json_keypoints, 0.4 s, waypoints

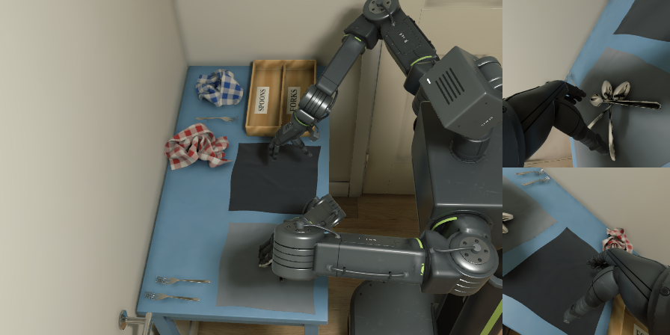R 416 -259 882, -18 9 -98, 98 0 -18, 81, tips 13 -10 103, 18 89 104, 3 90 105, -11 90 102, -23 85 87. L 430 27 826, 7 26 -96, -100 3 -6, 81, tips 12 10 103, 18 -89 104, 4 -89 105, -11 -90 102, -23 -84 88. Base. Camera 350 739 2154, 11 -60 -79, -99 -8 -8
{"right": {"points": [437.2, -269.6, 999.6, 366.6, -258.8, 890.8, 465.6, -259.1, 873.0], "thumb": [12.9, -10.4, 103.3], "index": [17.8, 89.0, 104.3], "middle": [3.4, 89.5, 105.1], "ring": [-11.0, 89.5, 101.8], "little": [-23.0, 84.9, 87.4]}, "left": {"points": [421.7, -4.6, 941.4, 380.0, 28.7, 822.8, 480.3, 25.3, 829.2], "thumb": [12.4, 10.0, 103.4], "index": [17.9, -89.2, 104.2], "middle": [3.6, -89.1, 105.4], "ring": [-10.6, -89.9, 102.2], "little": [-22.9, -84.0, 87.8]}, "base": [0.0, 0.0, 0.000]}

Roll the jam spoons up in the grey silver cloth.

{"right": {"points": [437.3, -268.9, 1000.0, 366.8, -258.1, 891.2, 465.8, -258.4, 873.4], "thumb": [13.0, -10.5, 103.3], "index": [17.7, 89.3, 104.0], "middle": [3.3, 89.2, 104.9], "ring": [-10.9, 89.7, 101.8], "little": [-23.4, 87.0, 85.9]}, "left": {"points": [420.0, -6.7, 925.0, 378.0, 26.9, 806.5, 478.4, 25.7, 813.4], "thumb": [12.5, 10.6, 103.4], "index": [17.9, -89.6, 104.1], "middle": [3.6, -90.0, 105.4], "ring": [-10.6, -90.6, 102.2], "little": [-23.5, -86.9, 85.8]}, "base": [0.0, -0.1, 0.000]}
